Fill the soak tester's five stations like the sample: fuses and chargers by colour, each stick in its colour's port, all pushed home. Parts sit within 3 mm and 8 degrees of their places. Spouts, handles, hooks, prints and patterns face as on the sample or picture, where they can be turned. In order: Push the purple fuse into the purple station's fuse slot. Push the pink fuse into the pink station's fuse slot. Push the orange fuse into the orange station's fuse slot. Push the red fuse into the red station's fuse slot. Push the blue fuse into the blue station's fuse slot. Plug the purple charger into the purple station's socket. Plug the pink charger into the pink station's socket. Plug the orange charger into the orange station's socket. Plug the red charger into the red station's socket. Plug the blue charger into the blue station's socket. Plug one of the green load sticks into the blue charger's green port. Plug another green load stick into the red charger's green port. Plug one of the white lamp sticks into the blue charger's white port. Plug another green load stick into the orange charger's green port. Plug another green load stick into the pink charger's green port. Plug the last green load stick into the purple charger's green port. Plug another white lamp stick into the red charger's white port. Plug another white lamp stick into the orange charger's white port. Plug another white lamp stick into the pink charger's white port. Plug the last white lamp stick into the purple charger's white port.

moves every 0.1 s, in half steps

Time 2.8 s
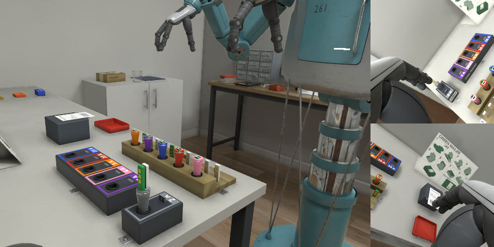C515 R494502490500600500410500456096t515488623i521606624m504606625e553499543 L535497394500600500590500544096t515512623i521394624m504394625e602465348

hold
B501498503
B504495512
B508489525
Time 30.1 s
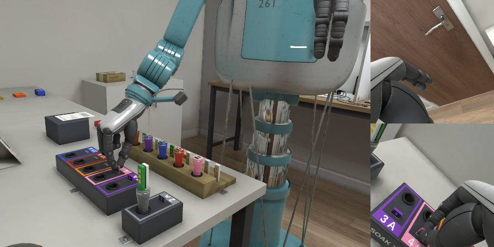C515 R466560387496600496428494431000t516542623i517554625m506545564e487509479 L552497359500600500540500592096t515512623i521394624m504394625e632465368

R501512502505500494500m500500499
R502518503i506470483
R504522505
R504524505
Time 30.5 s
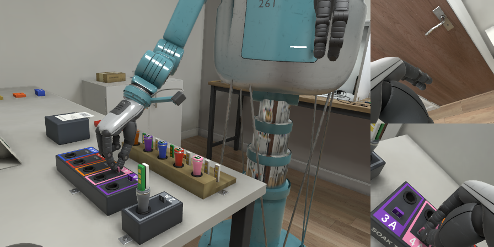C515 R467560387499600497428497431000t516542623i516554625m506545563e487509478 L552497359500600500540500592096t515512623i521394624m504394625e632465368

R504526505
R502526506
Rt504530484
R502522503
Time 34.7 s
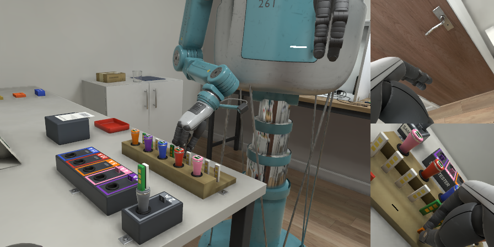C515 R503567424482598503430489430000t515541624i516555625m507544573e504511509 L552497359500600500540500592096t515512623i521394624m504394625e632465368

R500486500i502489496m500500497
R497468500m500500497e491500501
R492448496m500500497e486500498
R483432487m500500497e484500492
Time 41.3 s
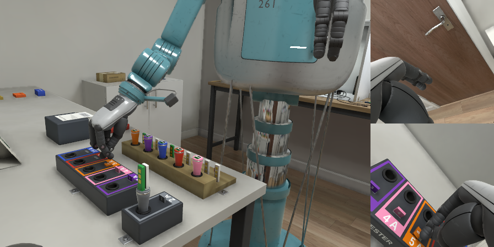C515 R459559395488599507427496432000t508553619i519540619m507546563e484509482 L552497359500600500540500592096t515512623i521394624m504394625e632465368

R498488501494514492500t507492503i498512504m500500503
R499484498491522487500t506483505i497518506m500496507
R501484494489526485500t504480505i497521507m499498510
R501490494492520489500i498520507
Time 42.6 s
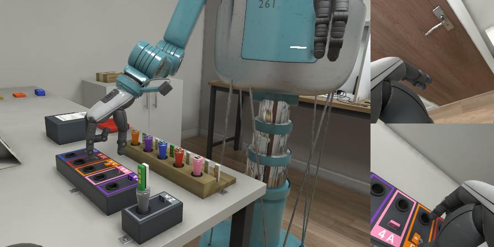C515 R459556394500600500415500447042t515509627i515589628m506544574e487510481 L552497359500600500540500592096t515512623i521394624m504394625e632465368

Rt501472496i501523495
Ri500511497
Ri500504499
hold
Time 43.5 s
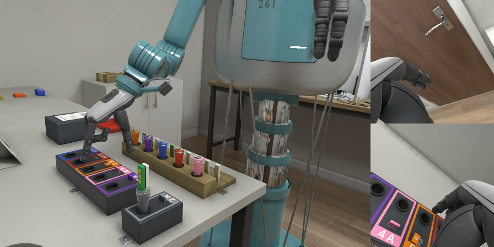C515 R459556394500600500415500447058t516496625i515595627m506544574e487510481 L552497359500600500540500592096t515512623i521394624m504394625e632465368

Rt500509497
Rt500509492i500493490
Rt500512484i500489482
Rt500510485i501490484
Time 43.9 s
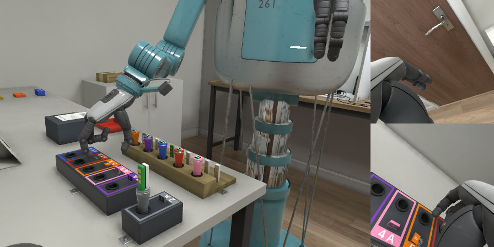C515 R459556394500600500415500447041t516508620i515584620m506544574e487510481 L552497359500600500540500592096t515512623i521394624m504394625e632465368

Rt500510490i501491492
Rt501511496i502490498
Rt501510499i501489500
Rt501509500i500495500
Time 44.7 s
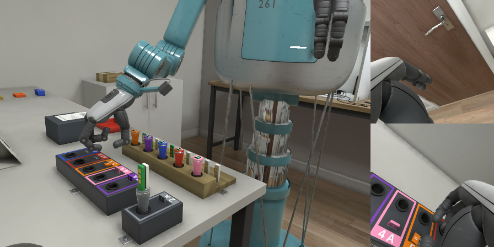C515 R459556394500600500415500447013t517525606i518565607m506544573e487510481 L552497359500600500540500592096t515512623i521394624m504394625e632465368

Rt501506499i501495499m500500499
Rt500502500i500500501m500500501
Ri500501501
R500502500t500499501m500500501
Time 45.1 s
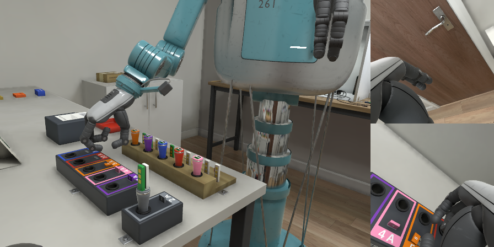C515 R459556394500600500415500447009t517529606i518563607m506544574e487510481 L552497359500600500540500592096t515512623i521394624m504394625e632465368

R500504500
R500506500
R500508500
R500508500
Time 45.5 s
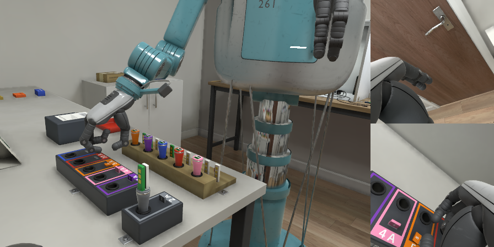C515 R459557394500600500415500447011t517528607i518565608m506544574e487510481 L552497359500600500540500592096t515512623i521394624m504394625e632465368

R500506500
R500506500
hold
hold
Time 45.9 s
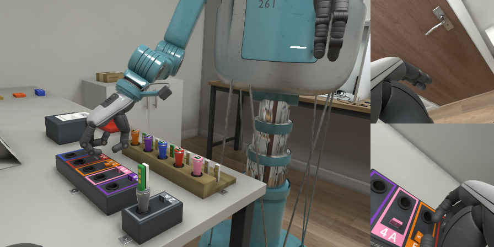C515 R459558394500600500415500447011t517528607i518565608m506544574e488510481 L552497359500600500540500592096t515512623i521394624m504394625e632465368

hold
R501510502500498500500
R501518502
R500522503500498500500
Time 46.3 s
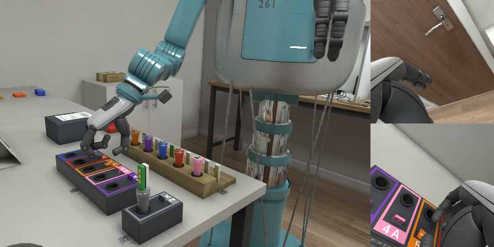C515 R459561394500600500416500446011t517528607i518565608m506544574e488510481 L552497359500600500540500592096t515512623i521394624m504394625e632465368

R500520503500498500500
R500520503
R500516500500502500500
R500512500500504500500
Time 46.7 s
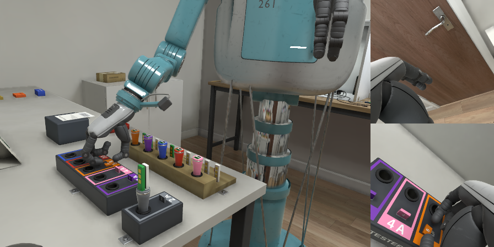C515 R459565395500600500416500446011t517528607i518565608m506544574e488511481 L552497359500600500540500592096t515512623i521394624m504394625e632465368

R500508500
R500504500
hold
hold
R500502500
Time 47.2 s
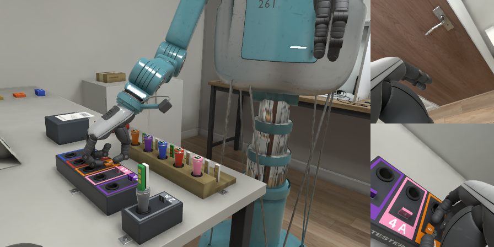C515 R459565395500600500415500447011t517528607i518565608m506544574e489511481 L552497359500600500540500592096t515512623i521394624m504394625e632465368

R500506500
hold
hold
Rt500503500i500497500
Rt500505500i500495500
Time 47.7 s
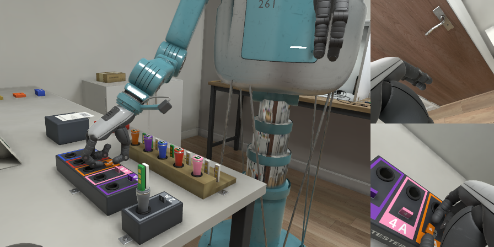C515 R459566395500600500415500447009t517529607i518564608m506544574e489511481 L552497359500600500540500592096t515512623i521394624m504394625e632465368

hold
Ri500495501
Rt500502500i500495500
Rt500502500i501495500
Rt500499499i500499499
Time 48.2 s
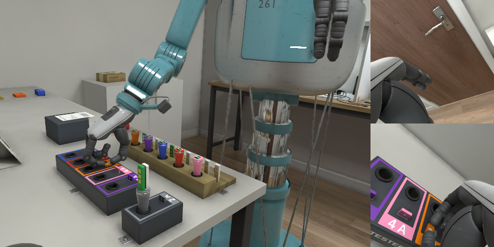C515 R459566394499600500415499447003t517533607i518559609m506543574e489511481 L552497359500600500540500592096t515512623i521394624m504394625e632465368

Rt501501498i501497498m500500498
Rm500500497
R500500500t500502499m500500497
R500494500i500497499m500500497
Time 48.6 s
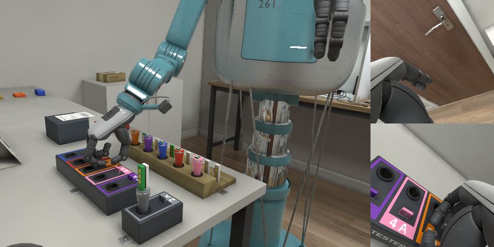C515 R459566395500600500415500447003t518533606i519559608m506544571e489511481 L552497359500600500540500592096t515512623i521394624m504394625e632465368

R500488500m500500497
R500482500m500500497
R500480500t500501499
R500482500
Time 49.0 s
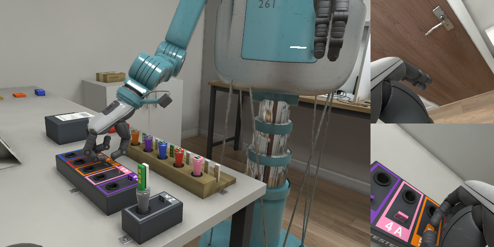C515 R459563395500600500415500447003t518533606i518559608m506544568e489511481 L552497359500600500540500592096t515512623i521394624m504394625e632465368

R500488500
hold
hold
hold
R495502504500514500500
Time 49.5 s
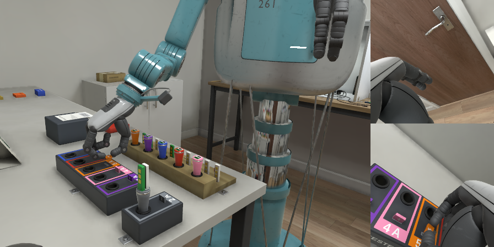C515 R459561395500600500415500447003t518533606i518559608m506544568e488511481 L552497359500600500540500592096t515512623i521394624m504394625e632465368

R491500509500530500500
R491500509499536498500e517504483
R491500509499536498500
R490500510500538500500
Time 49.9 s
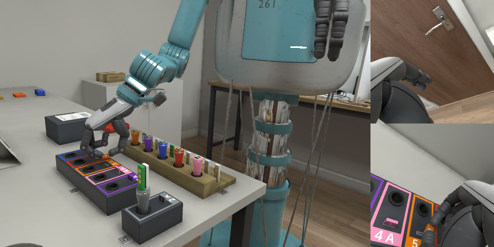C515 R457561396501600499405500468003t518533606i518559608m506544568e492511478 L552497359500600500540500592096t515512623i521394624m504394625e632465368

R491500509500538500500
R491500509498536501500
R491500511498536501500e503498480
R491500511500536500500e491494481
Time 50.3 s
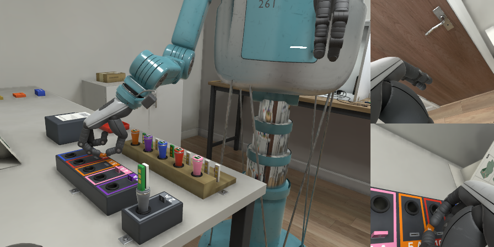C515 R456561398500600498400500494003t518533606i518559608m506544568e495512473 L552497359500600500540500592096t515512623i521394624m504394625e632465368

R490500510500536500500e485490479
R491500509500538500500e488490479
R490498510498538501500e495492476
R493500510499536498500
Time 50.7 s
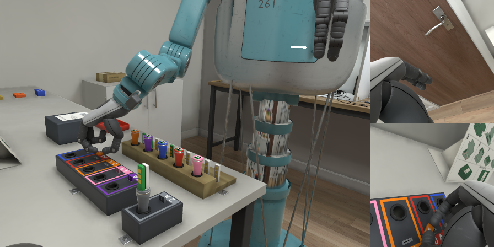C515 R454561401500600498402500521003t518533606i518559608m506544568e493510469 L552497359500600500540500592096t515512623i521394624m504394625e632465368

R493500510499536498500
R490500510498536501500
R491500509498536501500
R493500510500536500500
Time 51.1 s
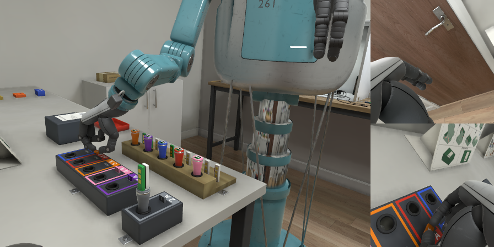C515 R452561403499600497411501546003t518533606i518559608m506544568e495509463 L552497359500600500540500592096t515512623i521394624m504394625e632465368

R491500509500538500500
R490500510498538501500
R491500509498536501500
R491500511500536500500
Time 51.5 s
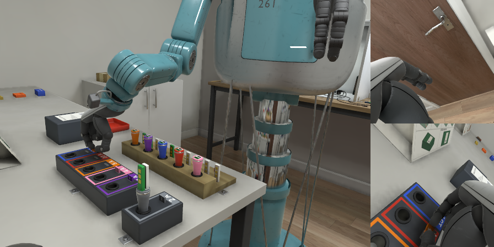C515 R450561404498600496425501566003t518533606i518559608m506544568e496507457 L552497359500600500540500592096t515512623i521394624m504394625e632465368

R491500509500536500500
R491500509498536501500
R491500509498536501500
R491498511498536501500
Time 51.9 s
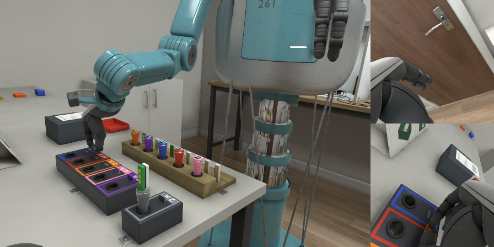C515 R448561407497600496447502585003t518533606i518559608m506544568e496504452 L552497359500600500540500592096t515512623i521394624m504394625e632465368

R493498510501536502500
R493500510501536502500
R490502507498534501500
R494510505498522501500
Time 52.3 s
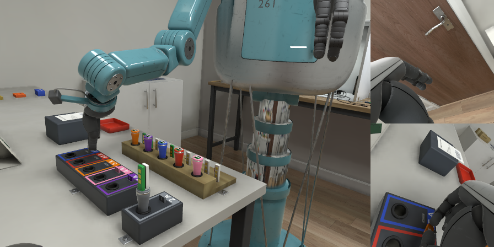C515 R446561409495600497471502596003t518533606i518559608m506544568e494500447 L552497359500600500540500592096t515512623i521394624m504394625e632465368

R497518502
R500520500
R500516500
hold
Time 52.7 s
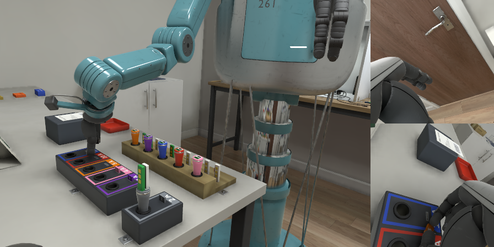C515 R446565409494600497475502597003t518533606i518559608m506544568e493499445 L552497359500600500540500592096t515512623i521394624m504394625e632465368

hold
hold
Ri500499500
Rt499500500i500499500
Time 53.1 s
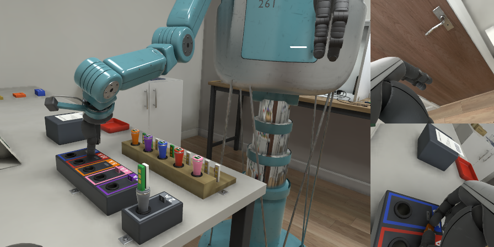C515 R446565409494600497474502597003t518533606i518559608m506544568e493499445 L552497359500600500540500592096t515512623i521394624m504394625e632465368

Rt500499500i500501500
Rt500498500i500502499
Rt501497500i500503500
Rt500494501i499507500m500500503
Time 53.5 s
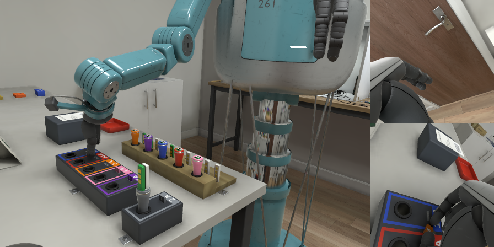C515 R446565409494600497474502597007t518530606i518561608m506544568e493499445 L552497359500600500540500592096t515512623i521394624m504394625e632465368

Rt499496500m500500505
Rt499498500m500500505
hold
Rm500500502
R500496500
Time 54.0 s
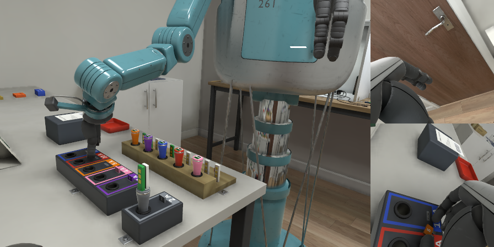C515 R446565409494600497474502597012t517527606i517567608m506543573e493499445 L552497359500600500540500592096t515512623i521394624m504394625e632465368

R500492500
R501480502
R501464502
R500462500
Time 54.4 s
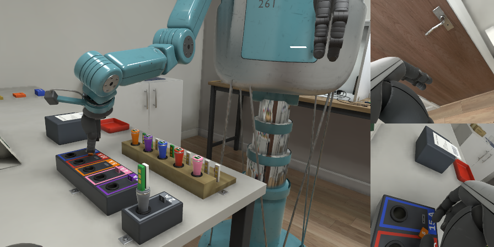C515 R446561409494600497474502597012t517527606i517567608m506543574e493500446 L552497359500600500540500592096t515512623i521394624m504394625e632465368

hold
hold
R500500500
hold
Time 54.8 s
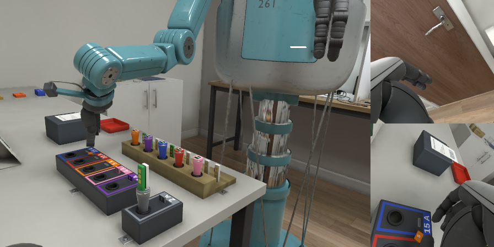C515 R446558409494600497474502597012t517527606i517567608m506543574e494500447 L552497359500600500540500592096t515512623i521394624m504394625e632465368

R500500500500498500500
R500500500500486500500
R500500500500472503500
R500500500499464506500
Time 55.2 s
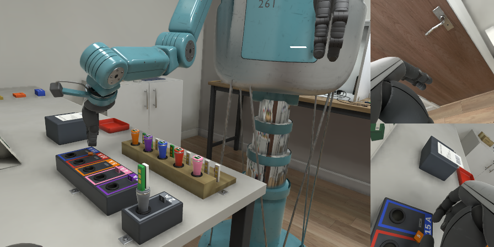C515 R446558409494600496462501592012t517527606i517567608m506543574e494502449 L552497359500600500540500592096t515512623i521394624m504394625e632465368

R500500500496462505500e503526545
R500500500498462504500
R500502503498462504500
R500502500498462504500
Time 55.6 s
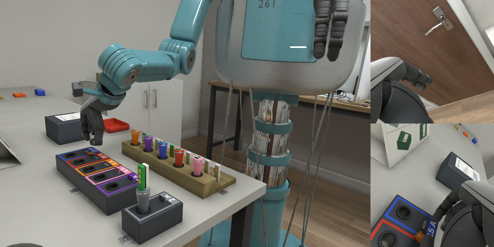C515 R446558409492599492438501578012t517527606i517567608m506543574e495507458 L551497359500600500540500592096t515512623i521394624m504394625e632465368

R498500501498462504500
R500500500495462504500
R501500502495462504500
R501500502497462502500
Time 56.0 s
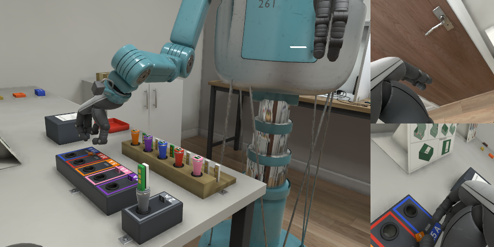C515 R446558409492599487419501558012t517527606i517567608m506543574e495510468 L552497359500600500540500592096t515512623i521394624m504394625e632465368

R498500501497462502500
R498502501494462502500
R498500501494464502500
R498500501496464501500e478498548
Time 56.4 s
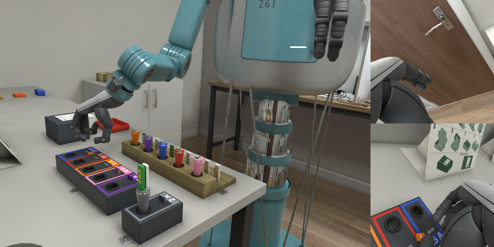C515 R446558409494598483407501537012t517527606i517567608m506543574e493512478 L552497359500600500540500592096t515512623i521394624m504394625e632465368

R500500500496462501500
R498500501496462501500
R498500501496462501500
R497500500494462502500
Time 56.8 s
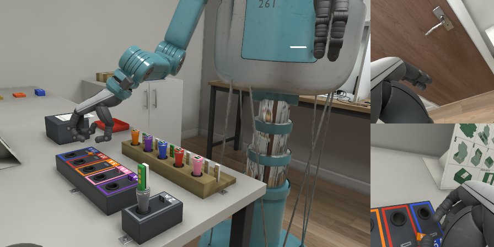C515 R446558409500598479400501507012t517527606i517567608m506543574e488510488 L552497359500600500540500592096t515512623i521394624m504394625e632465368

R498500501493462500500
R498500501494464499500
R497500500494464499500
R497500500494462499500e461474535
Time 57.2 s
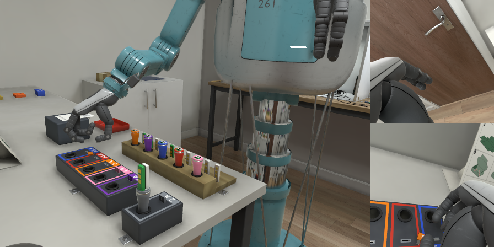C515 R445558409506597475402501480012t517527606i517567608m506543574e483507497 L552497359500600500540500592096t515512623i521394624m504394625e632465368

R497500500496462498500
R498500501496462498500
R498502501496462498500
R497502500496462498500
